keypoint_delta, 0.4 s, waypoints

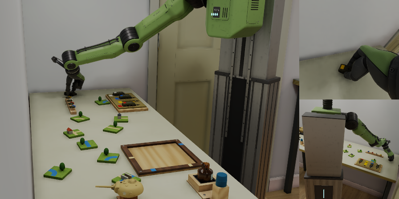R -376 441 1693, -31 94 14, 41 0 91, 11, tips 15 29 124, 16 65 126, 7 44 70, -10 40 62. Base. Camera 463, 1 27 96, 100 -3 0

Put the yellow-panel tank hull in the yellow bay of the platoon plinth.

R500494499505500512496499492t501509498i501491498m500500496r500500497
